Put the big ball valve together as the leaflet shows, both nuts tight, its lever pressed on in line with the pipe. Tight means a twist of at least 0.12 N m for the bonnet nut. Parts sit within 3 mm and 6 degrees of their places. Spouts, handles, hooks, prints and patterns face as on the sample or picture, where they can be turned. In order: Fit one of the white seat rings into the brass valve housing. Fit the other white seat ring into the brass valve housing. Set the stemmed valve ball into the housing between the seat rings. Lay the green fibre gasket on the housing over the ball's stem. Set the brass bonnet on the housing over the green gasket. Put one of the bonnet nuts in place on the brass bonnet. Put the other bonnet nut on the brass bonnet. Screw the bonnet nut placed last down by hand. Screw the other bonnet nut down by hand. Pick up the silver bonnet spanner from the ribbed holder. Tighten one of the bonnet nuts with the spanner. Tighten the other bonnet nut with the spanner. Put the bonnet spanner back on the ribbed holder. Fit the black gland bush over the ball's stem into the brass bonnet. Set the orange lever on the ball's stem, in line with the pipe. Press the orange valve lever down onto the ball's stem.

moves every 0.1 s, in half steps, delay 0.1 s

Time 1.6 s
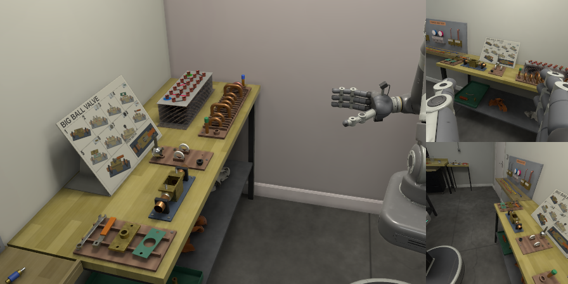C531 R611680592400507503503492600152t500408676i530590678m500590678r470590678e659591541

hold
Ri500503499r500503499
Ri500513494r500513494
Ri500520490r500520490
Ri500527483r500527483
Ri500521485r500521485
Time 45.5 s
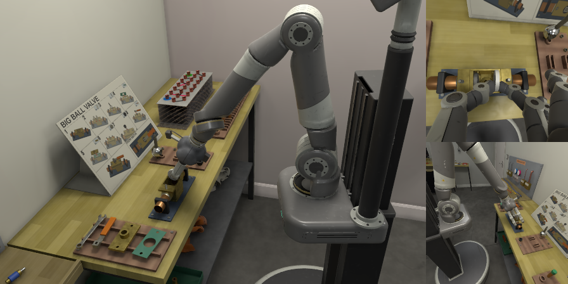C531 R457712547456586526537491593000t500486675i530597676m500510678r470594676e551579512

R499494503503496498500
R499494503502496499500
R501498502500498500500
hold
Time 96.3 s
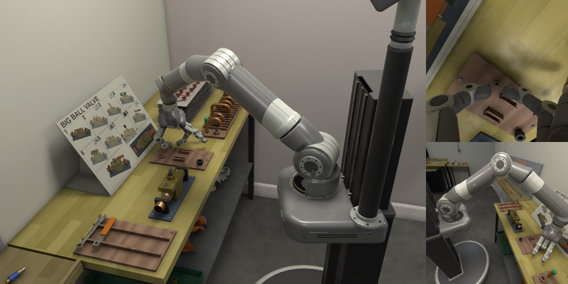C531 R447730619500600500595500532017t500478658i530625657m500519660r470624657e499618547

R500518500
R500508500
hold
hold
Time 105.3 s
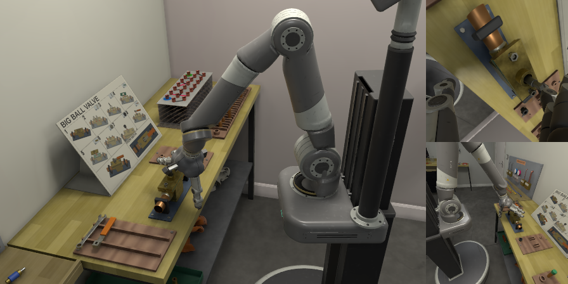C531 R463718537478593531446462575152t500407676i530622660m500591678r470624657e543580508

R536504519
R545500506
R539500484m500494502
R512500465m500493503
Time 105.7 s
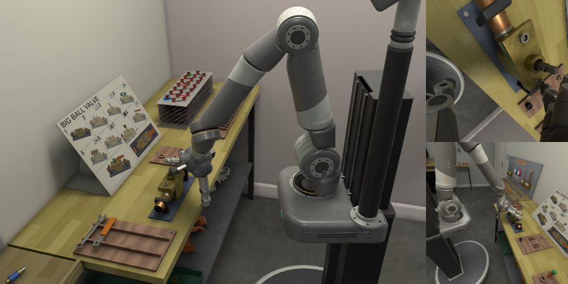C531 R471719538478592531447462576152t500407676i530622660m500595677r470624657e547579508

R486500460m500494502
R463500475m500497501
R448500493
R468504525m500502499
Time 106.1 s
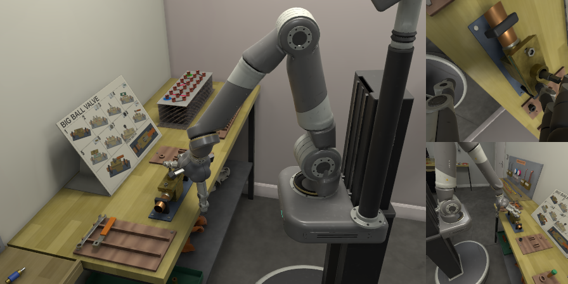C531 R467719532478592531448462576152t500407676i530622660m500587679r470624657e546579507

R493502541m500503499
R517500534
R534502522
R541500504m500499501
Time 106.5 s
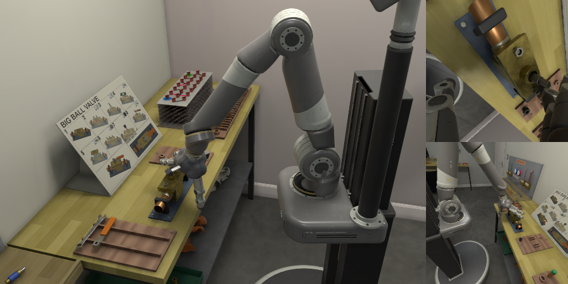C531 R466719539478592531446462575152t500407676i530622660m500594676r470624657e544580508

R538498483m500495502
R514498464m500493503
R487500461m500493503
R465502479m500497501
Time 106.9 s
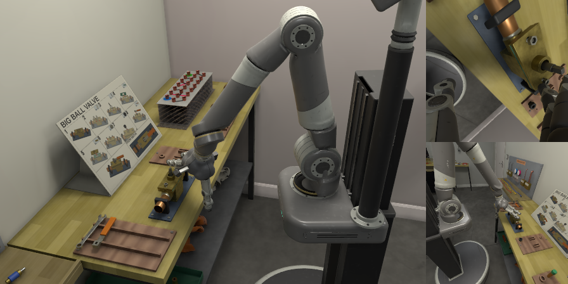C531 R471719534478592531447462576152t500407676i530622660m500592678r470624657e549579508

R459504501
R472504523i500503497
R492504539
R515500535i500503497m500501500
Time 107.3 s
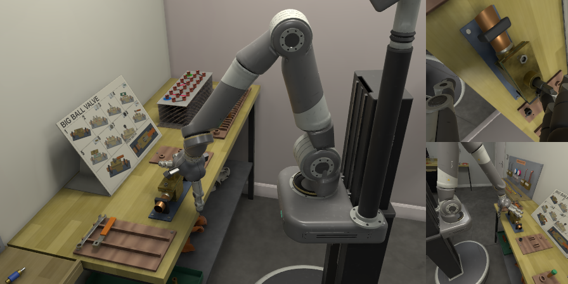C531 R464720536478593531446462575152t500407676i530622660m500589678r470624657e543580507

R534500522
R543500503
R537500481i500503497m500495502
R514498464m500493503
